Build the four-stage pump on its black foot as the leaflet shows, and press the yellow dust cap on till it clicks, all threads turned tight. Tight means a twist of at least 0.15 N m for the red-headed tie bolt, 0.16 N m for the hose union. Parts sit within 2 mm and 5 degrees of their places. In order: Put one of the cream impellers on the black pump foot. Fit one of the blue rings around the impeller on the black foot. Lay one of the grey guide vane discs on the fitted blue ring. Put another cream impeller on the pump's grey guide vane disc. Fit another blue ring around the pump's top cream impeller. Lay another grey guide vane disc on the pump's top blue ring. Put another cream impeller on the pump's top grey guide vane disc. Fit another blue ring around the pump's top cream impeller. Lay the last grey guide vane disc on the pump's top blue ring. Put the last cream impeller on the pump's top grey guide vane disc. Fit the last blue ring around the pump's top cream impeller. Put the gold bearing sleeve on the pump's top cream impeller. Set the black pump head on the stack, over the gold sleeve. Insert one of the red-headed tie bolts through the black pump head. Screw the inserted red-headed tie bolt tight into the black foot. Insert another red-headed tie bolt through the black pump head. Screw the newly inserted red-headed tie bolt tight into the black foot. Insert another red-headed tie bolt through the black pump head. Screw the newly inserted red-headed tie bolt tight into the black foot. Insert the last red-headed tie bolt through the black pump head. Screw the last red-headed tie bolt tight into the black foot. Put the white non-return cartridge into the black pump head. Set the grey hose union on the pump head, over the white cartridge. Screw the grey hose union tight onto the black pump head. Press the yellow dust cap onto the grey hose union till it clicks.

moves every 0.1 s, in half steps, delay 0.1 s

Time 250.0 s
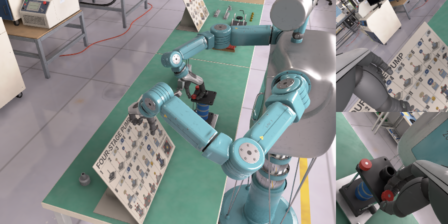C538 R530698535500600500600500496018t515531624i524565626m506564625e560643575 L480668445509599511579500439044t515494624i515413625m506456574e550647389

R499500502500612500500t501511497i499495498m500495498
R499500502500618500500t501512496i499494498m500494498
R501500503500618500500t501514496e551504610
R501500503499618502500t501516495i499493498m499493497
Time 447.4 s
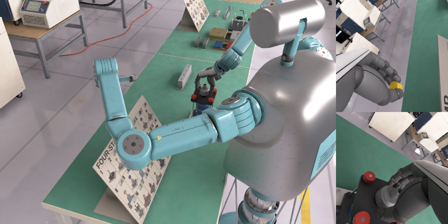C538 R543695542501600500414501550046t514516625i524577626m506577626e617612570 L446666479500600500538500408013t515469624i524444625m507439625e478645395

R498498504499422502500
R497496501499458502500
R498500499497476501500
R499500502498480499500
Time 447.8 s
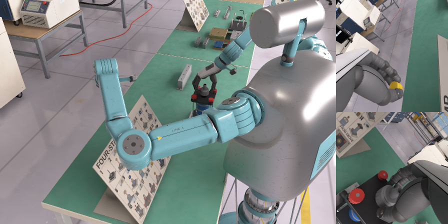C538 R543694542500600500400500502045t515517625i524577626m506577626e623608570 L446666479500600500538500408013t515469624i524444625m507439625e478645395

R499500502500480500500
R500500500500478500500
R500502500500478500500
R500500500500478500500
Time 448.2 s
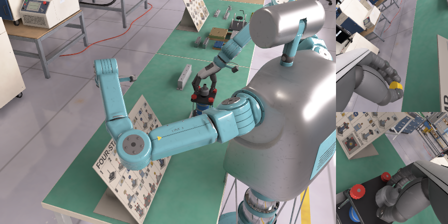C538 R543695542500600500401500486045t515517625i524577626m506577626e620603567 L446666479500600500538500408013t515469624i524444625m507439625e478645395

R500500500500480500500e473460470 Lt501487496
R498498504500480500500
R496500503500474500500e514530521
R498502499500458500500e542588553
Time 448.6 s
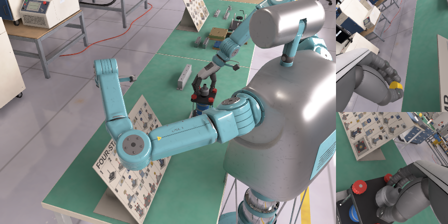C538 R543694542500600500404500471045t515517625i524577626m506578626e619601566 L446666479500600500538500408013t516469624i524443625m507439625e478645395

R501502498500444500500
R504500502500438500500
R502500501500428500500
R498500499500408500500
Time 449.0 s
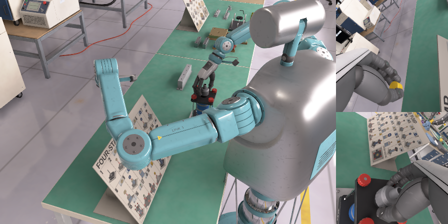C538 R543695542500600500424500435045t515517625i524577626m506578626e624623575 L446666479500600500538500408013t516469624i524443625m507439625e478645395

R498500499500392500500e431552489
R498500499500384500500
R498500499500382500500e396522462
R499502497503382499500
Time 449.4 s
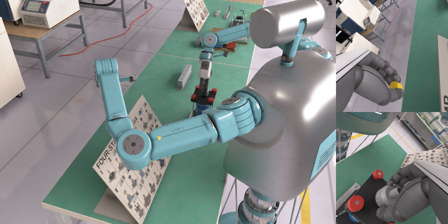C538 R543694542500600499494499400045t515517625i524577626m506578626e607633570 L446666479500600500538500408013t516469624i524443625m507439625e478645395

R499502497503380499500e403504443
R499502497503380499500e408492439
R498500499503400499500
R499498502504444500500
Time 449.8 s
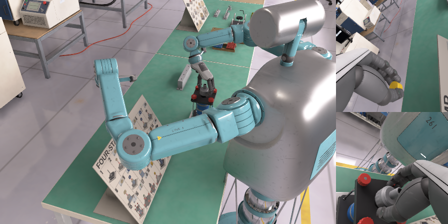C538 R543695541500600498572499431045t515517625i524577626m506578626e589633559 L446666479500600500538500408013t516469624i524443625m507439625e478645395

R501500503
hold
hold
Rt500505500i500494500m501494500
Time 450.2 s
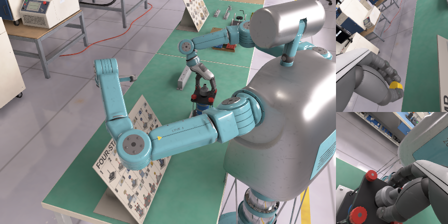C538 R543695542500600500582500442045t515517625i524577626m506578626e588633558 L446666479500600500538500408013t516469624i524443625m507439625e478645395

Lm499509496
R500500500t500505500i500494500m500494500
Rt500501499i500498499m500495499
Rt500508498i499495498m500496498
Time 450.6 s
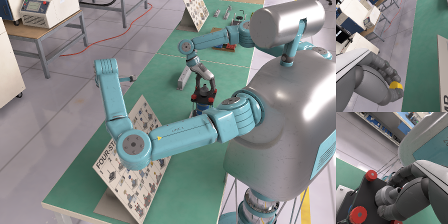C538 R543695541500600500582500442037t515520625i524573626m507572626e588632558 L446666479500600500538500408013t516469624i524443625m506439625e478645395

R500500500500510500500t501516496i499491498m500493497
R499500502500550500500t501519496i499490498m499492497e526494520
R499500502500592500500t501515497i499492499m499494498
R501500503500612500500t502515497m500493498e576496553
